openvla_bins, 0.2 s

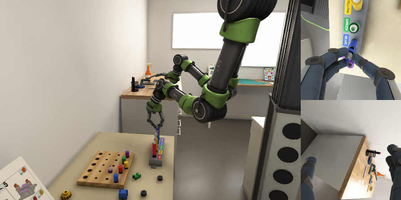R 83 -111 1377, -62 36 69, -40 -91 12, 126, tips 0 -75 146, 12 74 147, -12 74 147. L 36 148 1106, 13 96 26, -98 9 15, 4, tips 0 10 146, 12 -13 147, -12 -10 147. Base. Camera 594, 0 -96 -28

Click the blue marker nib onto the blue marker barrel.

128 128 128 128 128 128 255 128 128 128 128 128 128 128 128 128 127 133 129 130 127 131 0 128 128 128 128 128 128 128 128 128 128 128 128
